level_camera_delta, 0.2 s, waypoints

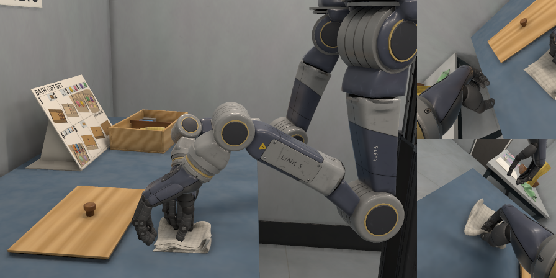R -38 458 936, 4 100 -7, -8 -7 -99, 1, tips 13 35 125, 20 50 125, 4 52 125, -13 48 122, -27 49 110. L -69 368 718, 0 100 0, 100 0 -8, 36, tips 15 -22 124, 21 -72 125, 4 -73 125, -13 -73 121, -27 -75 109. Base. Camera 475, 0 26 97, 100 -2 0

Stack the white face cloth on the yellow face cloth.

R500502501500500500499t507537482i499478489m500490496r501499499l500500500 L500500500500500500501t500500500i500500500m500500500r500500500l500500500
